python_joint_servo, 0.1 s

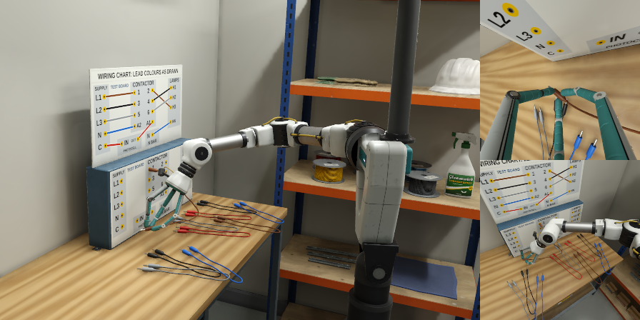R joints 84 54 -91 85 -89 47 -10, 693 -176 928, 44 37 -82, -63 -52 -57, 14, tips 0 -20 200, 10 3 197, -11 3 197. Torso joints 364. Base. Camera 269 1229 1525, 10 -97 -24, -99 -11 5
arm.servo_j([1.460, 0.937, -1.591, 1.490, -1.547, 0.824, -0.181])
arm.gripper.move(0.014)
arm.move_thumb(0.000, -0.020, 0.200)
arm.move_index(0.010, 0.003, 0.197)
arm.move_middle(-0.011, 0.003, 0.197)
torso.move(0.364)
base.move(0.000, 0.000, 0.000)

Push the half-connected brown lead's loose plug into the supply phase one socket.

arm.servo_j([1.565, 0.921, -1.615, 1.569, -1.716, 0.904, 0.210])
arm.gripper.move(0.000)
arm.move_thumb(0.000, -0.019, 0.200)
arm.move_index(-0.006, 0.001, 0.191)
arm.move_middle(0.005, 0.001, 0.191)
torso.move(0.365)
